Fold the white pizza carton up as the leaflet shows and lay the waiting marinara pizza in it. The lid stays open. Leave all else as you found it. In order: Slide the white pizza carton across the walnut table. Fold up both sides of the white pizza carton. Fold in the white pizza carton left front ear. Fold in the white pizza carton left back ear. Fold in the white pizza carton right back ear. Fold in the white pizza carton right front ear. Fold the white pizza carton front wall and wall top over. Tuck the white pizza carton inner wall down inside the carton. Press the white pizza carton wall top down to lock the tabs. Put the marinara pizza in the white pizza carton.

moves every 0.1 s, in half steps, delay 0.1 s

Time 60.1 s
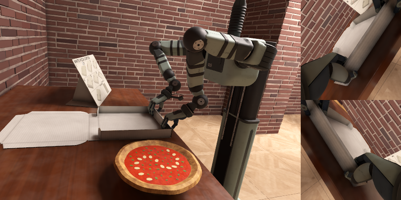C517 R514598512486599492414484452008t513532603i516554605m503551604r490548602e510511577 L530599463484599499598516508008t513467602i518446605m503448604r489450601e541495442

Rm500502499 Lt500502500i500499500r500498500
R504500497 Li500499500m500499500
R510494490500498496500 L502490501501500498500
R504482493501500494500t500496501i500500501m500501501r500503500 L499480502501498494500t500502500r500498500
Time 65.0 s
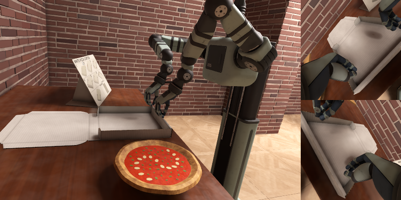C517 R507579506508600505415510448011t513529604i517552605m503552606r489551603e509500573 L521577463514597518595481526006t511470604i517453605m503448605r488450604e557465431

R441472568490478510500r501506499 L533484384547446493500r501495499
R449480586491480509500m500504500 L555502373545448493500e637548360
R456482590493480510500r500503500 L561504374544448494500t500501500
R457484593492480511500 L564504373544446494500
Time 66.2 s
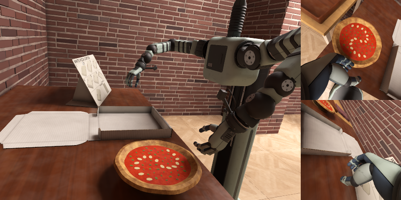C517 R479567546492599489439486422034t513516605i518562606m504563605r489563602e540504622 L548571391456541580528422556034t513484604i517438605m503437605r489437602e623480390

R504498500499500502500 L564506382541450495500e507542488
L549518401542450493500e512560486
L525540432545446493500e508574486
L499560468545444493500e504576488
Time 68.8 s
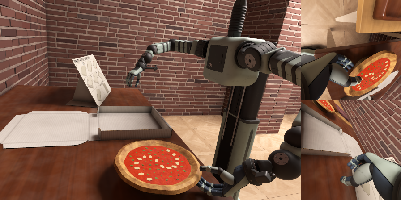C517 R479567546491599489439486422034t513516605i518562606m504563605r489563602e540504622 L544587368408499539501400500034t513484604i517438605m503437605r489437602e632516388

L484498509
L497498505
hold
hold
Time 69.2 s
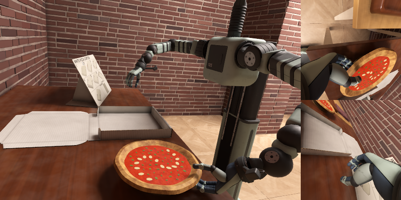C517 R479567546491599489439486422034t513516605i518562606m504563605r489563602e540504622 L540588370408500540500400500034t513484604i517438605m503437605r489437602e631519388

hold
hold
L501496503
hold
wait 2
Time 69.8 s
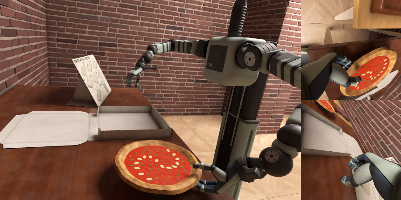C517 R479567546491599489439486422034t513516605i518562606m504563605r489563602e540504622 L540587370408500539500400500034t513484604i517438605m503437605r489437602e631519388

Lt500496500i500503500m500503500r500504500
Lt500495500i500505500m500504500r500506500
Lt500495500m500504500r500506500
Lt500496500i500505500m500504500r500506500
Lt500496500i500505500m500504500r500506500
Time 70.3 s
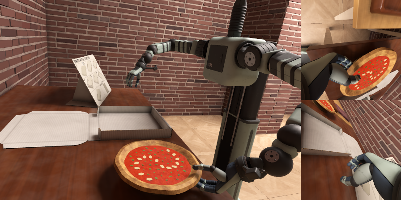C517 R479567546491599489439486422034t513516605i518562606m504563605r489563602e540504622 L540587370408500539500400500024t513479604i517442605m503441605r489443602e631519388

Lt500496500i500505500m500504500r500501500
Lt500496500i500505500m500504500
Lt500496500i500501500m500504500
Lt500496500m500505500
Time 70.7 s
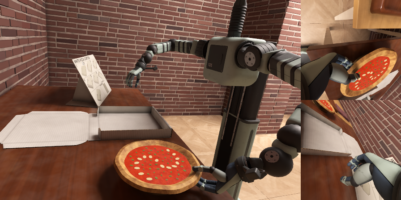C517 R479567546491599489439486422034t513516605i518562606m504563605r489563602e540504622 L540587370408500539500400500016t513475605i517446606m503446605r489445603e631519388

Lt500497499i500504499m500500499r500502499
Lt500493498i500507498m500501499
Lt501490496i500509497m500503498
hold
Lt501490497m500504499
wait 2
L513498498
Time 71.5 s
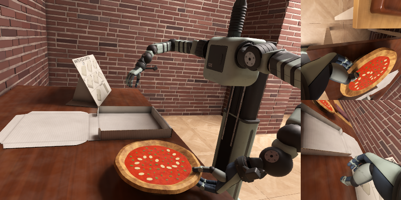C517 R479567546491599489439486422034t513516605i518562606m504563605r489563602e540504622 L540587370408500539500400500013t513473604i518448605m503447605r489446602e631519388

L522498494
L525498491
L524496493
L524496493
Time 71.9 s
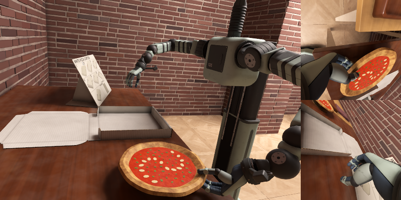C517 R479567546491599489439486422034t513516605i518562606m504563605r489563602e540504622 L544587368408500540500400500012t513472604i518448605m503447605r489446602e631516388

L524498493
L525498491
L523496492e485472494
L514496499e485478494
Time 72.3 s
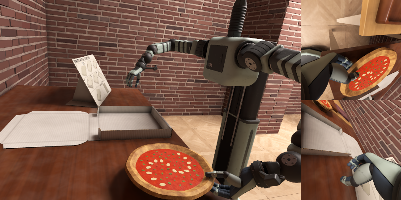C517 R479567546491599489439486422034t513516605i518562606m504563605r489563602e540504622 L549587366408500539500400500012t513472604i518448605m503447605r489446602e631513388

hold
hold
hold
L503498504t500496499i500504499m500501499
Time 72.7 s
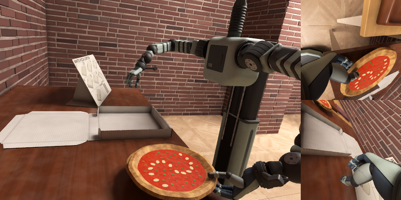C517 R479567546491599489439486422034t513516605i518562606m504563605r489563602e540504622 L550587366408500539500400500011t513472604i518448605m503447605r489447602e629510387

Lt500501500i500500501m500500501
Li500499500m500499500r500499500
L502498501t500501500m500499500
Lt500501500i500499499r500498500
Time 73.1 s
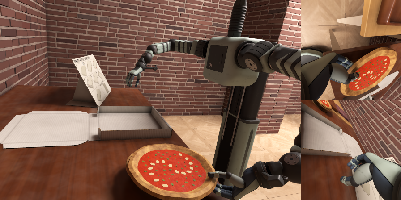C517 R479567546491599489439486422034t513516605i518562606m504563605r489563602e540504622 L550588366408500539500400500014t513473604i518447606m503446605r489446602e630510387

Lt500501500m500499500r500498500
Lt500505500i500495500m500495500r500495500
Lt500507500i500493500m500493500r500495500
Lr500496500
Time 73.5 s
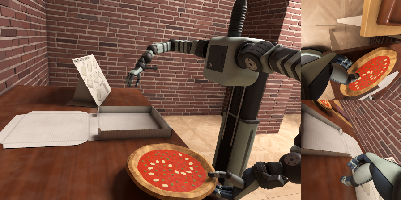C517 R479567546491599489439486422034t513516605i518562606m504563605r489563602e540504622 L550588366408500539500400500020t513476604i518443605m503443605r489442602e630511387

L503498504t500504500i500498500m500498500
hold
hold
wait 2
L497498501
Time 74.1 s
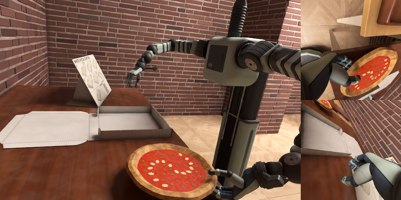C517 R479567546491599489439486422034t513516605i518562606m504563605r489563602e540504622 L550588366408500539500400500029t513481604i518439605m503439605r489439602e630511387

L488498505t500501500e517532507
L482498513e514534508
L480498516
L479498514
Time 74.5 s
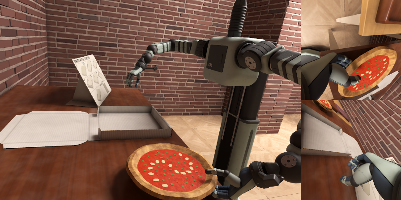C517 R479567546491599489439486422034t513516605i518562606m504563605r489563602e540504622 L548588367408499539501400500029t513482604i518439605m503439605r489439602e633516388

L480498512
L484498509
L488500509
L492500507
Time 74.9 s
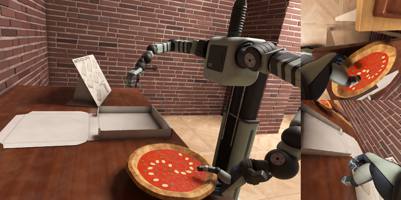C517 R479567546491599489439486422034t513516605i518562606m504563605r489563602e540504622 L543588369408500539500400500030t513482604i518439605m503439605r489439602e632518389

hold
hold
hold
Lt500498500i500503500m500503500r500503500
Lt500496500i500504500m500505500r500504500
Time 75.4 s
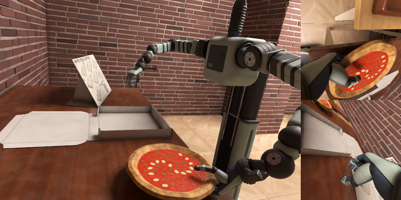C517 R479567546491599489439486422034t513516605i518562606m504563605r489563602e540504622 L542588370408500539500400500030t513482604i518439605m503439605r489439602e631520389

Li500504500m500505500r500504500
Lt500497500i500504500m500505500r500504500
Lt500497500i500504500m500505500r500504500
Li500504500m500505500r500504500
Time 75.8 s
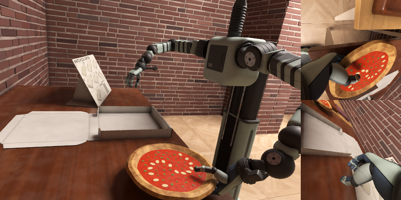C517 R479567546491599489439486422034t513516605i518562606m504563605r489563602e540504622 L542588370408500539500400500021t513478604i518444605m503445605r489444602e631520389

Lt500497500i500504500m500505500r500504500
Lt500497500i500504500m500500499r500504500
Lt500497500i500505500m500500499r500505500
Lt500497501i499500500r500501500
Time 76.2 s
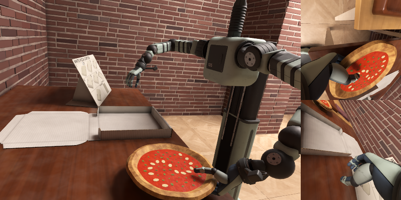C517 R479567546491599489439486422034t513516605i518562606m504563605r489563602e540504622 L542588370408500539500400500014t513475604i518448605m503448606r489448602e631520389

Lt499497500r500499500
Lt499496500
Lt500495500
Lt500495500
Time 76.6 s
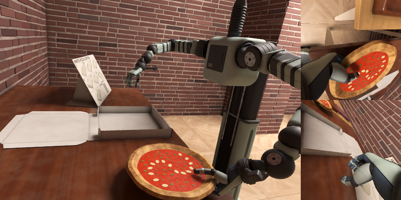C517 R479567546491599489439486422034t513516605i518562606m504563605r489563602e540504622 L542588370408500539500400500011t512472604i517448606m503448605r489448602e631520389

Lt500495500
Lt500495500
Lt500499499i500502499r501501500
Lt501496498i500505499m500501500r501502499
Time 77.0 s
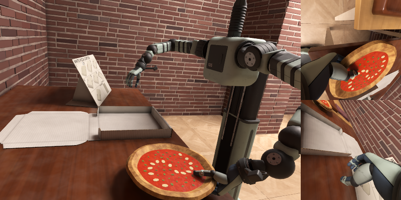C517 R479567546491599489439486422034t513516605i518562606m504563605r489563602e540504622 L542588370408500539500400500006t513466605i517448606m503447605r489448602e631520389

Lt501492496i500507498m500503499
Lt501490496i500507498
hold
Lt501492497
Lm501503499
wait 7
L504492502
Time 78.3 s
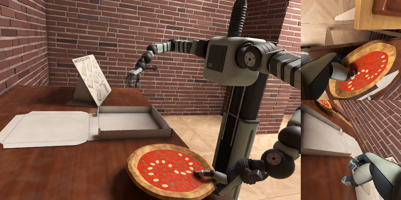C517 R479567546491599489439486422034t513516605i518562606m504563605r489563602e540504622 L542588370408500539500400500003t513465604i518449605m504448605r490448602e631520389

L504486502
L502482501
L501478503
L503472499499498502500e490450490
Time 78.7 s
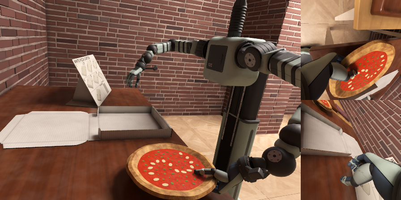C517 R479567546491599489439486422034t513516605i518562606m504563605r489563602e540504622 L542586369408500539500400500003t513465604i518449605m504449605r490448602e631517388

L501468503502500505500e472432489
L501464507503502506500e463438489
L502458505503502506500
R501498503500500500500 L501452503502500508500
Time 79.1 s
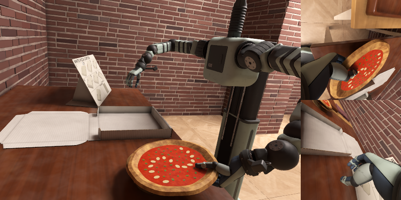C517 R479568546491599489439486422034t513516605i518562606m504563605r489563602e540504622 L542581370408498539502400499003t514464603i518448605m504448605r490449602e626505386

L503454504503500511500
R504498502 L504458502504500509500
L504474502502500505500t500494498i500508498
hold
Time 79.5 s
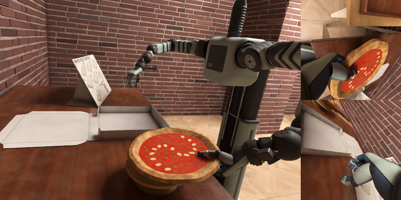C517 R479567546491599489439486422034t513516605i518562606m504563605r489563602e540504622 L542571370408492539507400496003t514464603i518448605m504448605r490449602e624497386

hold
hold
L487498536
L474498570499502502500e479478500
